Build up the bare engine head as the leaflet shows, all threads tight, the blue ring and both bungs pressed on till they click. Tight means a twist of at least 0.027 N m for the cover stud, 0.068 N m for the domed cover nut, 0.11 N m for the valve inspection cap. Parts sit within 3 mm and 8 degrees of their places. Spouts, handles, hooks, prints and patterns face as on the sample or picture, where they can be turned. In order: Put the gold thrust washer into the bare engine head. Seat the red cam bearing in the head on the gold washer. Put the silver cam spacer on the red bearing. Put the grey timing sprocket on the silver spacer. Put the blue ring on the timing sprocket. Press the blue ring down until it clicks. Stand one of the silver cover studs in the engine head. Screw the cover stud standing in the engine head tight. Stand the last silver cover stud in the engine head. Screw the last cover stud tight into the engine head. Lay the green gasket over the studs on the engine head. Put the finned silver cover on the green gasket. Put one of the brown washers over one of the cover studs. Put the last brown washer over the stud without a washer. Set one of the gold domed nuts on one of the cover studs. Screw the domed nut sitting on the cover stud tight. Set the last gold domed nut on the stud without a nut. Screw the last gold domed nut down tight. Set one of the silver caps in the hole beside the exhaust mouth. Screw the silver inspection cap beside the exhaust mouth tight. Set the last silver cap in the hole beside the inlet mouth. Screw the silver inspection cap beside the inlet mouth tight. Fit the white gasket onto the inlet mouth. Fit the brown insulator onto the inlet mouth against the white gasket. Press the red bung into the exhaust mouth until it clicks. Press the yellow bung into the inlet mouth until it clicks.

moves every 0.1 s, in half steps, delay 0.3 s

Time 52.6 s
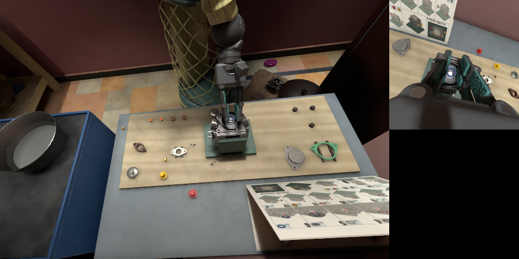C561 R517618328503571429400500495021e474466388

R500512500
R500516500
R501514502e489516486
R501510502e481516488
Re485510494
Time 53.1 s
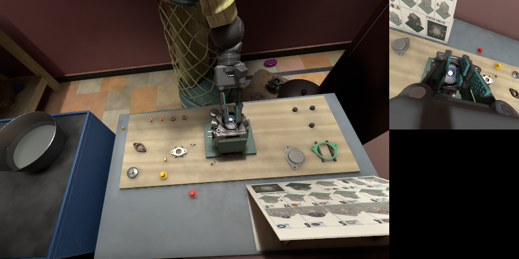C561 R517620328503571429400500496021e474467387

hold
hold
R501500502500500500510
R501500502500500500504
R500498500
